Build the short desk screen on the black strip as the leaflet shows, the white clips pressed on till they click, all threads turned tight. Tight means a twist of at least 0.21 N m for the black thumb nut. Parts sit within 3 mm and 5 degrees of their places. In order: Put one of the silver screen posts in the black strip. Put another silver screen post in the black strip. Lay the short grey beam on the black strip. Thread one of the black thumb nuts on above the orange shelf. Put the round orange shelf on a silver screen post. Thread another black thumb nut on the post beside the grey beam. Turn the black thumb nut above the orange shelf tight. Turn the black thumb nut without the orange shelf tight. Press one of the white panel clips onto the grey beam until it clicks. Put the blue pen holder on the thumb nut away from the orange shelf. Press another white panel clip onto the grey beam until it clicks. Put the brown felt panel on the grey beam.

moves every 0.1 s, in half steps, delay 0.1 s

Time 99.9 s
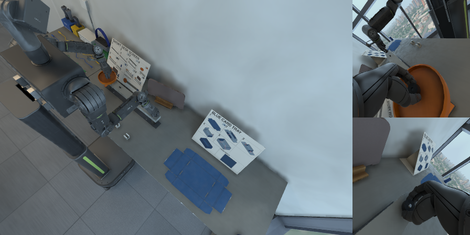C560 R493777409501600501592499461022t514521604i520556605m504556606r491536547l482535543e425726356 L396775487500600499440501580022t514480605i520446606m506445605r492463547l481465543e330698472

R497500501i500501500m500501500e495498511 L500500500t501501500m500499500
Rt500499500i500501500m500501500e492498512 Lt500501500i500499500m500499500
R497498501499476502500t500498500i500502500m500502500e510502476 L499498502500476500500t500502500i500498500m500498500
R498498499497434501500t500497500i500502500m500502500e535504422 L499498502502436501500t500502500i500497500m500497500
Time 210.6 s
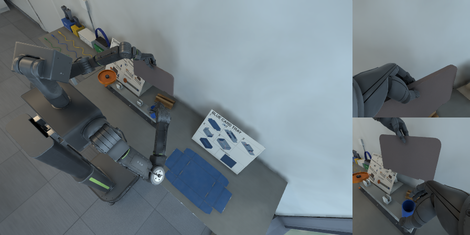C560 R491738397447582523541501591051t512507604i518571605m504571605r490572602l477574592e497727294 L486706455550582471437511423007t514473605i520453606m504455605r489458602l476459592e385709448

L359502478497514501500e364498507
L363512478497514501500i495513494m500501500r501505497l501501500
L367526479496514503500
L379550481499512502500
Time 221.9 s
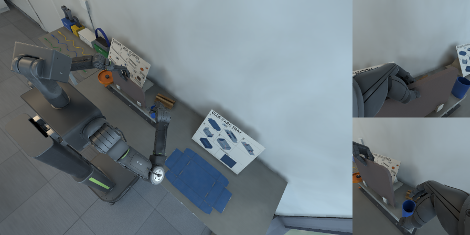C560 R491739397448582523541501591051t512507604i518571605m504571605r490572602l477574592e497727294 L446733449546579458429504429007t514474605i520455606m503455605r490457601l477459592e335712440

Li499512495l502502499
hold
hold
L501500498
L501506498
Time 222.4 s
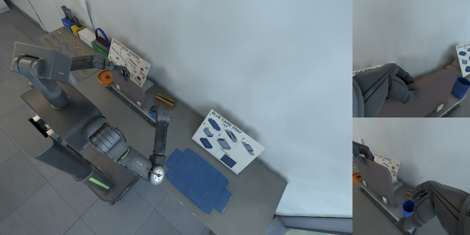C560 R491739397448582523541501591051t512507604i518571605m504571605r490572602l477574592e497727294 L446733449546579458429504429007t513474605i520454606m503454605r490456601l477458592e335712440

L499510497
L499512497
hold
hold
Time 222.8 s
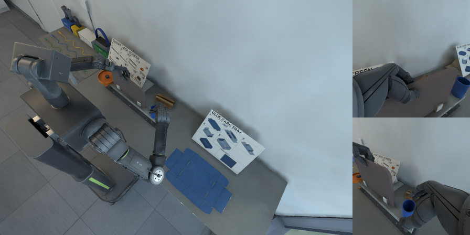C560 R491739396448582523541501591051t512507604i518571605m504571605r490572602l477574592e497727294 L446734449546579458429504430007t514474605i520454606m503455605r490456601l477459592e335713439

hold
L498508499i497511495l502502499
L498512499
L498512499
hold
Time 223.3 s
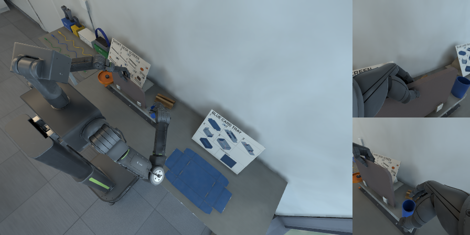C560 R491738396448582523541501591051t512507604i518571605m504571605r490572602l477574592e497727294 L446734449546578458429504430007t514473605i518454606m503455605r490456601l478459592e335713439

L500510500t496478491i499512495l501501499
hold
hold
R513498488t500497500i500503500m500502500r500503500l500502499 Lt496483495i498509497r500501500l501500500
R529498474t500492500i500508500m500508500r500508500l500507498 Lt499494499i499503499m500501500l500501500
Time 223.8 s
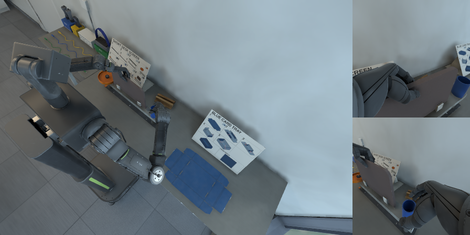C560 R491739397448582523541501591051t512507604i518571605m504571605r490572602l477574592e497727294 L446735449546578458429504430007t514474605i519454606m503455605r490457601l478458591e335713439

R549500456t500491500i500509500m500509500r500509500l500508497 Lt500501500i500499500m500499500r500499500l500499500
R566500441 Lm500498500
R572500433 Lt499501500i500498500m500497500r500497500l500498500
R572498433e500466446 L498498499t499501500i500497500m500497500r500497500l500497500
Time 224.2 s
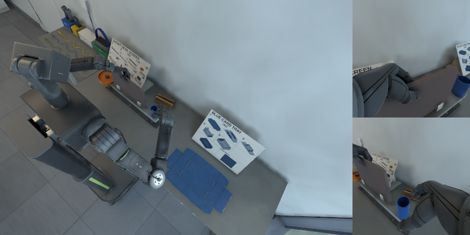C560 R498739391448582523541501591068t512499605i518580605m504580606r490581602l477581589e499723288 L446736449546578458429504430010t515476605i519453606m503454605r490456601l478458591e336714439

R559498445 L490484506t499504499i500493500m500493500r500492500l499493500
R543498459501500498500 L479468514t499509499i500488500m500488501r500487501l499486501
R523498476 L469452525t499513499i499484499m500484500r500483501l498482501
L462440530t499515499i499483499m500483500r500481501l499480501
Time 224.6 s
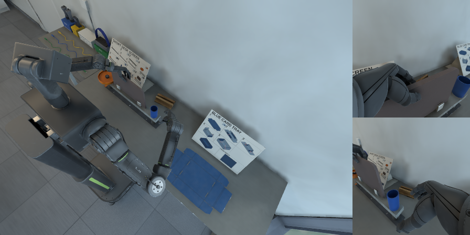C560 R508738382447582523541500591070t512498604i518580605m504581605r490581602l477582589e499718280 L446735449546579458429504430018t514479605i519448606m503448605r490450601l478453591e334712439

L459430537t499516500i499483500m500483500r500484500l500479499
R499500497 L459424542t499514500i500485500m500484500r500484500l500483497
L460416552t500508500i500490500m500490500
L461410559t500503500l500495498
